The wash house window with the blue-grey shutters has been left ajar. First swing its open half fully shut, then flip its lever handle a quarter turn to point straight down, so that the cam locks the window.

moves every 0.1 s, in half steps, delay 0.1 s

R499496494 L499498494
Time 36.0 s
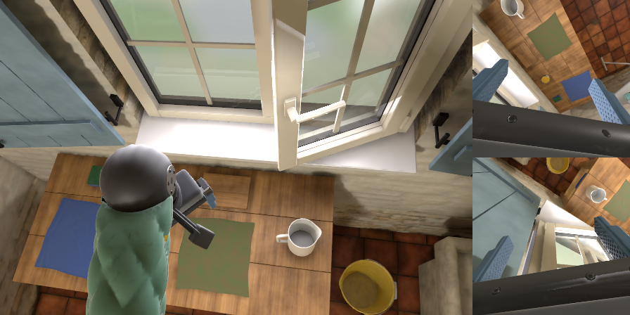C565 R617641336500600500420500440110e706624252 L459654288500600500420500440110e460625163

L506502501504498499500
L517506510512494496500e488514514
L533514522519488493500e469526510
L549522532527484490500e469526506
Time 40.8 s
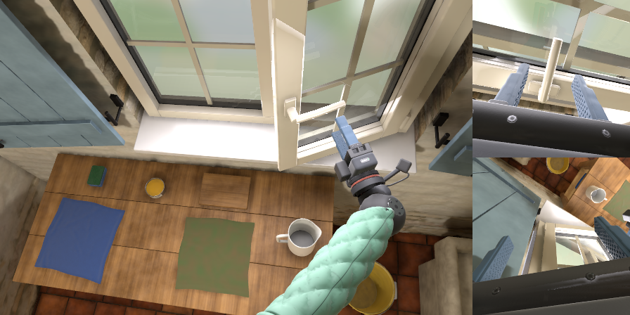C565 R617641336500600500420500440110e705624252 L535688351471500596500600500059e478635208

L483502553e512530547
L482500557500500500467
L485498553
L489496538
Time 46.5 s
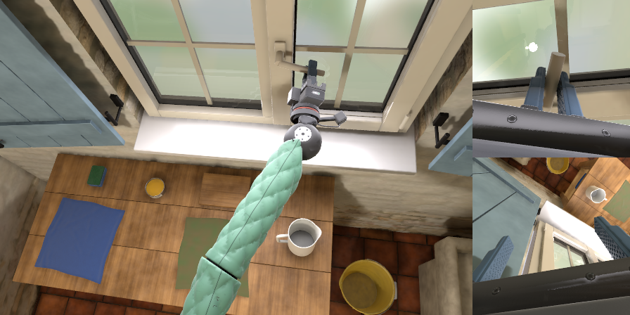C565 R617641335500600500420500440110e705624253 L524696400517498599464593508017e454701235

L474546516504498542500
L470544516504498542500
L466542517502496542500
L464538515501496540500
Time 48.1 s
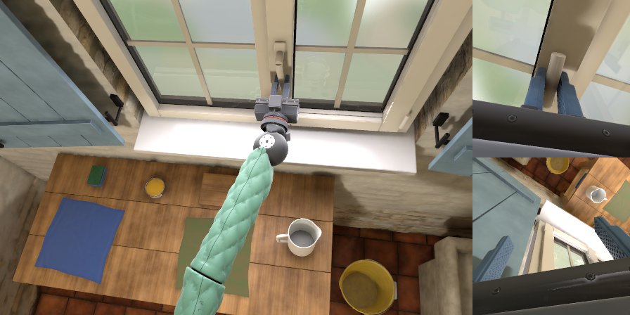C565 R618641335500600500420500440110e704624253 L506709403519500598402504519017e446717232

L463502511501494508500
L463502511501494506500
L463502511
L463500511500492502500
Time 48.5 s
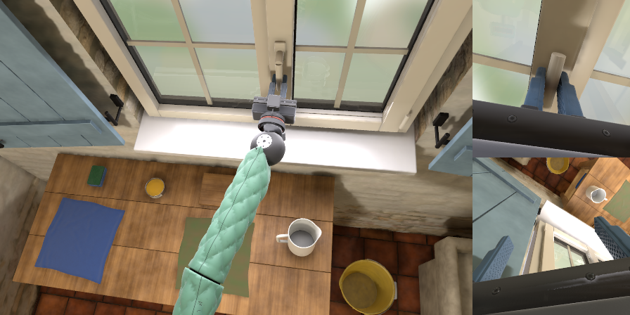C565 R618641336500600500420500440110e704624253 L505709403519500598402500519017e446716231

hold
hold
L479502509500494500528e515526518
L493504505500494498540e515542520
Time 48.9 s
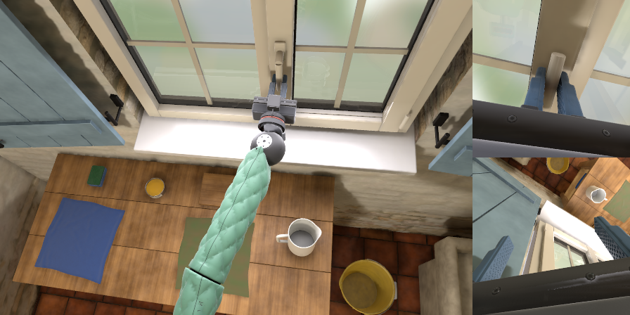C565 R618641335500600500420500440110e704623253 L505709403519500598402499519017e446716231

L494504501500494498540e512536514
L496500488500496500540e505528507
R509496489 L506492459502498502536e489540491
R518492481 L511484432502500502537e477556481
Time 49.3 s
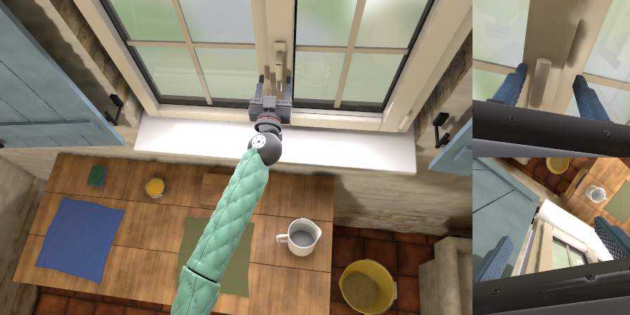C565 R615642338500600499420500440110e704624253 L502712403516500599401501516072e445723231

L506486408e467572466
L494490396500500500510e460560455
R497496494 L483498401e456534447
R488500504 L474500413e458520445
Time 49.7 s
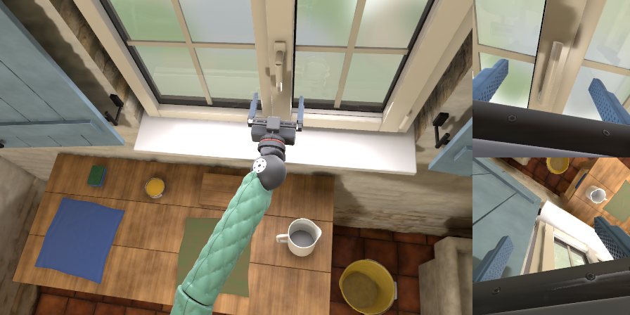C565 R619641334500600500420500440110e707625251 L503709385516500599401500516110e436735222

R489502506 L477506435e470514460
L486504457e482508474
L497502478e495506493
Le500500500
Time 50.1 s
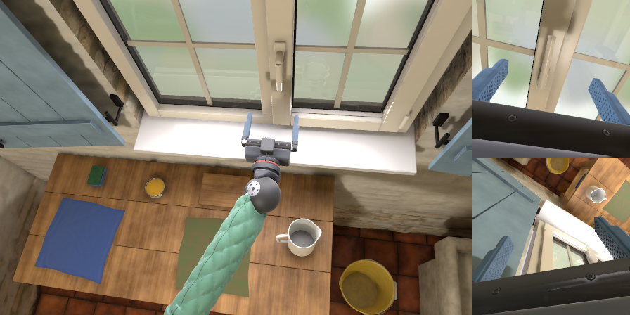C565 R616641336500600500420500440110e706624252 L499711373516500599401500516110e428738212

hold
hold
hold
hold
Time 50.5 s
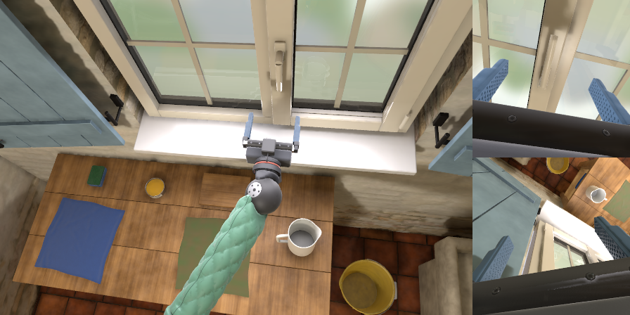C565 R618641336500600500420500440110e706625251 L500710372516500599401500516110e428737211

hold
L500500498
hold
hold
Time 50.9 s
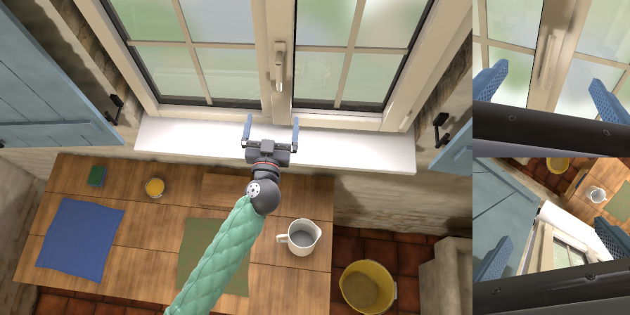C565 R617641336500600500420500440110e706624252 L499711372516500599401500516110e428737211

L503494494
hold
hold
hold
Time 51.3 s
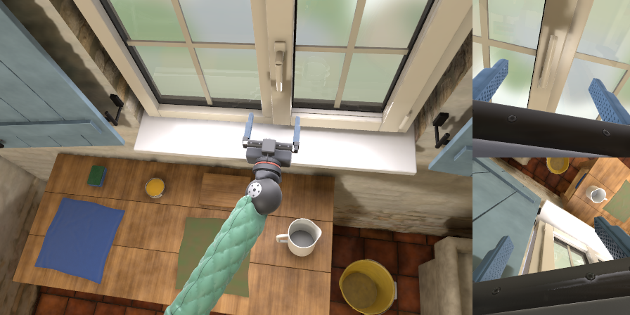C565 R618641336500600500420500440110e706625251 L500710372516500599401500516110e428737211

L497498496
hold
hold
hold
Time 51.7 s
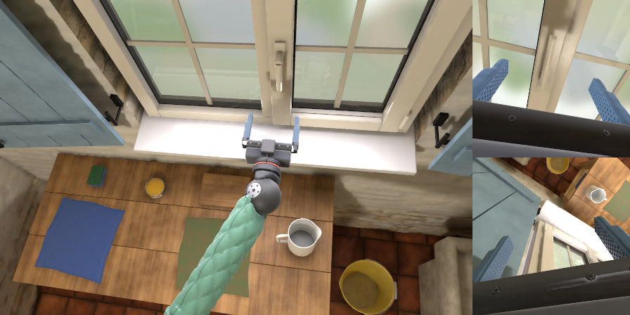C565 R617641336500600500420500440110e706624252 L499710372516500599401500516110e428737211

hold
hold
hold
hold
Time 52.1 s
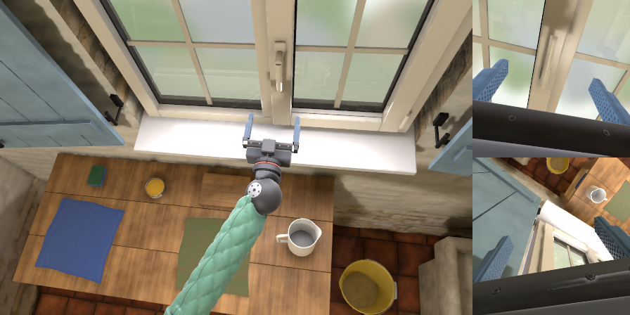C565 R617641336500600500420500440110e706624251 L500710372516500599401500516110e428737211

hold
hold
hold
hold
hold
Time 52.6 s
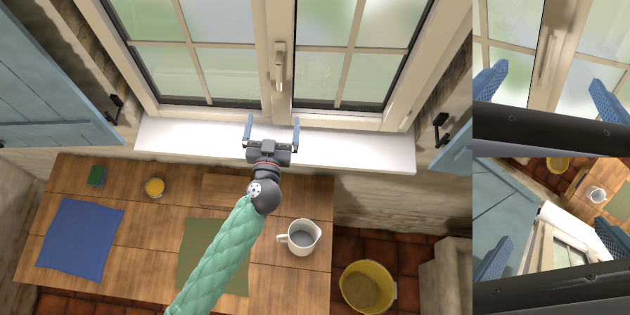C565 R617641336500600500420500440110e706624252 L500710372516500599401500516110e428737211

hold
hold
hold
hold
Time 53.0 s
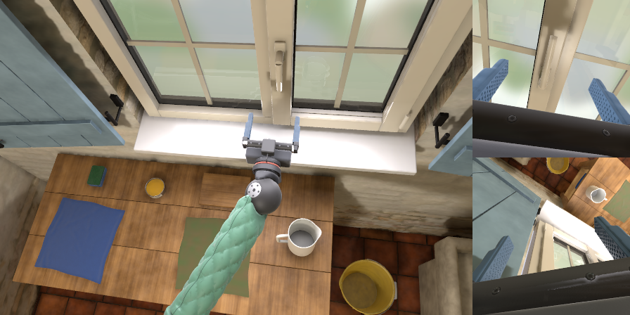C565 R617641336500600500420500440110e706624252 L500710372516500599401500516110e428737211

done
